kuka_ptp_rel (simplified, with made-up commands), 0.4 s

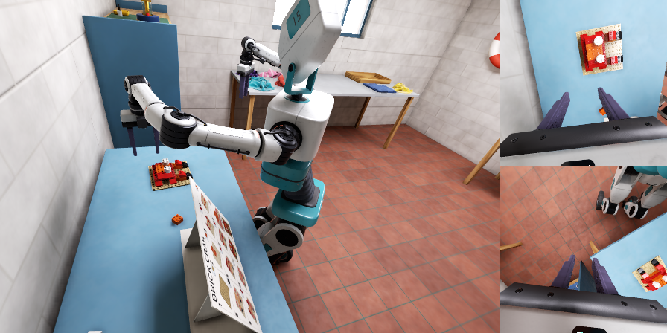R joints 115 63 -89 100 -74 111 -139, 419 -340 1076, -1 0 -100, 1 100 0, 42. L joints 106 40 -100 72 -79 94 -13, 556 283 987, 0 0 -100, -70 -71 0, 70. Torso joints 331. Base. Camera -69 896 1533, 24 -78 -58, -92 -38 12

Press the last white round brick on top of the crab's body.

END
